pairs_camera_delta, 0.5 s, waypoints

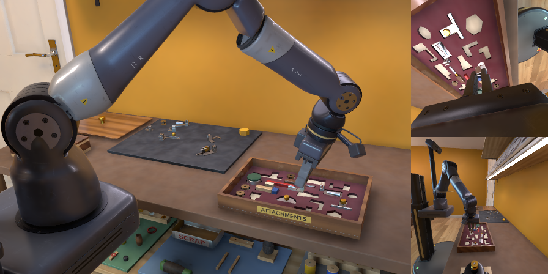R 221 98 896, -20 83 52, -53 35 -77, 11. Base. Camera 515, -6 -92 -38

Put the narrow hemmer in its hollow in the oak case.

position x=+10 y=+16 z=-25 rotation rx=-0.7 ry=-4.3 rz=-1.7 grip=-4 | base forward=+0 left=+0 turn_left=+0.0
